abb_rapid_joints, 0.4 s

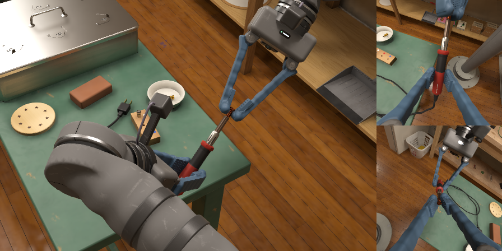R joints 127 17 -130 106 121 -12 153, 553 98 1082, 30 67 -68, 91 0 41, 6. L joints 73 34 -60 59 -111 126 48, 592 184 1001, -31 -64 -71, -90 44 0, 19. Camera 451 641 1627, 21 -65 -73, -94 -34 4
T_ROB_R: MoveAbsJ [126.7,17.1,-130.5,106.0,121.2,-12.3,153.2], vmax, fine, tool0;
T_ROB_R: g_MoveTo 6.5;
T_ROB_L: MoveAbsJ [72.7,34.3,-60.2,59.4,-111.4,126.0,47.6], vmax, fine, tool0;
T_ROB_L: g_MoveTo 18.7;

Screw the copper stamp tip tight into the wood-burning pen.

T_ROB_R: MoveAbsJ [130.4,13.8,-135.7,106.1,143.7,-7.2,174.0], vmax, fine, tool0;
T_ROB_R: g_MoveTo 21.6;
T_ROB_L: MoveAbsJ [72.7,34.3,-60.2,59.4,-111.3,126.1,47.4], vmax, fine, tool0;
T_ROB_L: g_MoveTo 0.4;
